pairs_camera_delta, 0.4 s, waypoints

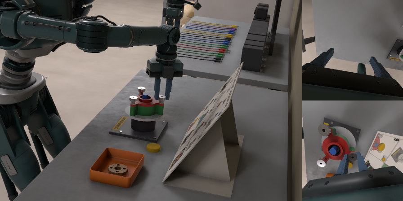R 36 -16 1643, -9 92 37, 96 -2 28, 25. L 86 -253 1967, -8 93 37, -27 33 -90, 110. Base. Camera 1540, 8 -93 -37

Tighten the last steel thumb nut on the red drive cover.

R: position x=+1 y=-1 z=+0 rotation rx=-4.1 ry=+39.1 rz=+15.9 grip=+15 | L: position x=+1 y=+0 z=+0 | base forward=+0 left=+0 turn_left=+0.0
